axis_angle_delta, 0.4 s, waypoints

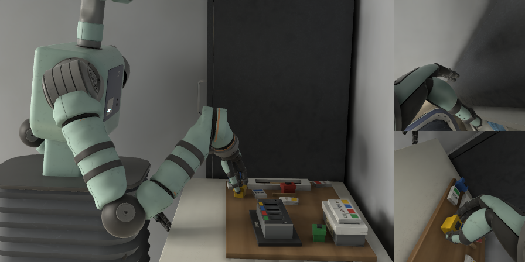R 432 -102 895, 30 -7 -95, 23 97 0, 29, tips 13 17 105, 18 58 105, 3 58 105. L 200 216 673, 63 -58 -51, -28 -79 54, 81, tips 13 10 103, 18 -89 104, 3 -89 105. Base. Camera 417 -1433 1301, -7 98 -20, 100 7 0

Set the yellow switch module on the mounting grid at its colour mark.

right position: 0.9 -2.0 2.9; rotation: -0.02 -0.05 -1.00 8.8; gripper: 1.3; thumb: 0.2 2.5 -0.8; index: -0.1 -1.8 -0.6; middle: 0.1 -1.0 -0.3
left position: 0.0 0.0 0.0; rotation: 0.53 -0.85 0.02 0.1
base: 0.0 0.0 0.0
